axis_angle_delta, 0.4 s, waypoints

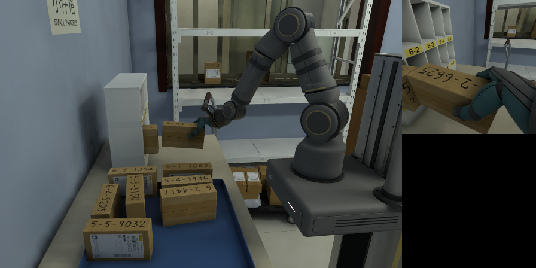R 401 -312 151, 71 -6 -70, -6 -100 3, 43, tips 14 12 105, 17 68 105, 4 68 105. Base. Camera 482 713 527, -11 -93 -34, -99 11 1

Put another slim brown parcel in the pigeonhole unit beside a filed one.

position: -0.6 -6.5 -1.5; rotation: 0.38 -0.08 0.92 3.3; gripper: 2.9; thumb: 0.2 2.5 -0.6; index: 0.0 -1.6 -0.3; middle: 0.0 -0.9 -0.2
base: 0.0 0.0 0.0
